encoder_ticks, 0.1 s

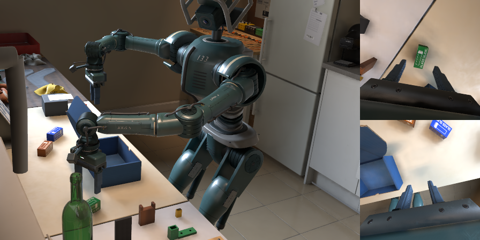R joints 89 59 -85 111 -88 94 -126, 424 -259 963, -1 0 -100, -3 -100 0, 40. L joints 77 24 -78 52 76 -87 53, 612 219 863, 1 0 -100, 45 -90 0, 70. Torso joints 374. Base. Camera 989 1399 1602, -47 -80 -38, -87 48 6
3060,2719,1085,3315,1042,3122,618,40,2921,2322,1165,2641,2912,1053,2656,70,374,0,0,2048

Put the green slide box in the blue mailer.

3060,2719,1085,3314,1042,3122,617,40,2889,2304,1162,2609,2898,1089,2639,54,374,0,0,2048
